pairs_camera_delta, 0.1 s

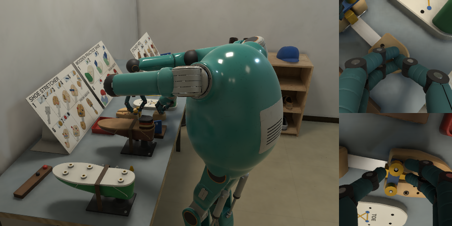R -175 -22 1658, 0 88 48, -100 3 -5, 25, tips 0 -22 146, 12 21 147, -12 21 147. L -38 -17 1646, -29 48 83, 86 -24 44, 0, tips 0 6 145, 12 -3 146, -12 -3 146. Base. Camera 834, 0 -88 -48

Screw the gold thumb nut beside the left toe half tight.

R: position x=-1 y=+0 z=+0 rotation rx=-0.5 ry=-22.5 rz=-12.2 grip=-1 thumb thumb_x=+0 thumb_y=+1 thumb_z=+0 index index_x=+0 index_y=+0 index_z=+0 middle middle_x=+0 middle_y=+0 middle_z=+0 | L: position x=+1 y=+3 z=+1 rotation rx=-0.2 ry=+0.1 rz=-0.1 thumb thumb_x=+0 thumb_y=-3 thumb_z=-1 index index_x=+0 index_y=+2 index_z=-1 middle middle_x=+0 middle_y=+1 middle_z=+0 | base forward=+0 left=+0 turn_left=+0.0
